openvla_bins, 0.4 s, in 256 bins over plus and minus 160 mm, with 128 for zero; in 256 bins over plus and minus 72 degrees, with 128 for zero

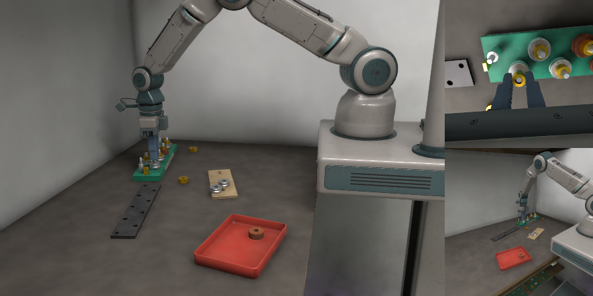R -200 18 1220, 3 95 31, 6 -31 95, 17. Base. Camera 1252, -3 -95 -31

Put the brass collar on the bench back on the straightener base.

128 135 130 128 128 128 28 128 128 128
